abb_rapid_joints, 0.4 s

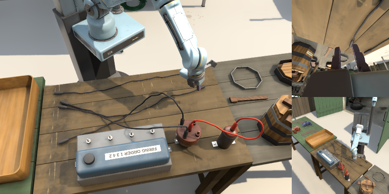R joints -10 50 -11 79 15 53 54, 698 74 112, 15 20 -97, -98 -8 -17, 28. Torso joints 529. Base. Camera 1018 -512 923, -44 38 -82, 66 76 0
MoveAbsJ [-9.6,50.3,-11.0,79.2,14.7,52.6,54.3], vmax, fine, tool0;
g_MoveTo 27.7;
Set_torso [528.9];
Set_base [0.0,0.0,0.0];

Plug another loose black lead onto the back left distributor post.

MoveAbsJ [-2.9,51.9,-0.5,81.9,25.8,51.0,53.7], vmax, fine, tool0;
Set_base [-0.1,-0.1,0.0];
